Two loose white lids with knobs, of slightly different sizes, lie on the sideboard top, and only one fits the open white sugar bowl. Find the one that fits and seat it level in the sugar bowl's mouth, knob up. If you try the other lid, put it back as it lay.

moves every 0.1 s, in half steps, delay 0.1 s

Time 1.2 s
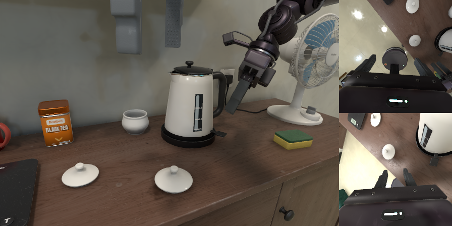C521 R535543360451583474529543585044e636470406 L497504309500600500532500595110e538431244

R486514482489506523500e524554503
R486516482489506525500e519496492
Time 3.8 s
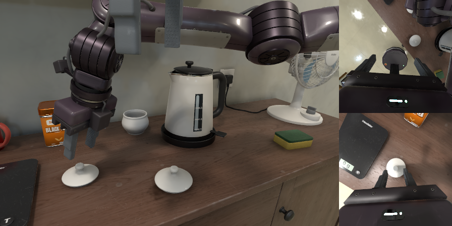C521 R454560345469594515544500590044e549498351 L496504309500600500532500595110e538431244

hold
hold
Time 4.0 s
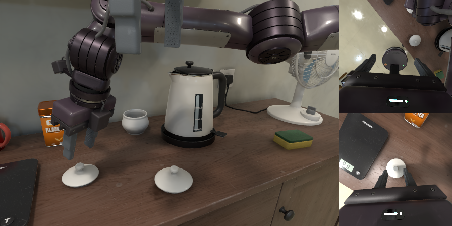C521 R453560345469594515544500590044e548498351 L496504309500600500532500595110e538431244

hold
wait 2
R508498499
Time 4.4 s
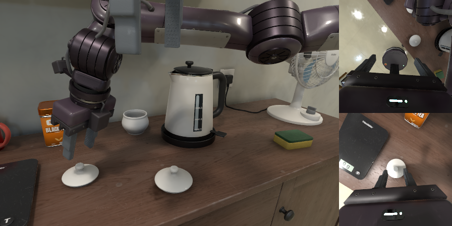C521 R453561345469594515544500590044e549498351 L496504309500600500532500595110e538431244

hold
R506498499
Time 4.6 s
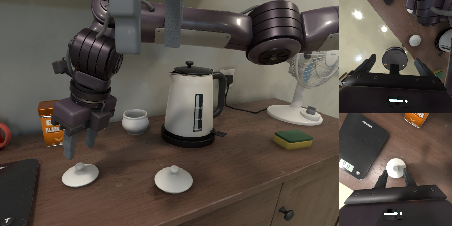C521 R454560345469594515544500590044e549498352 L496504309500600500532500595110e538431244

hold
hold
R502514500
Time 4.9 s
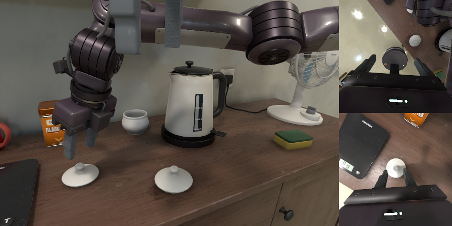C521 R454561345469594515544500590044e549498352 L496504309500600500532500595110e538431244

R500532502
R498542502
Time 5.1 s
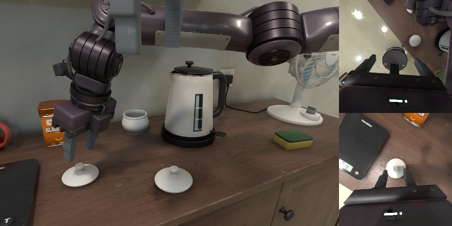C521 R453563345469594515544500590044e549499351 L496504309500600500532500595110e538431244

R497540504500500500500
R500532502
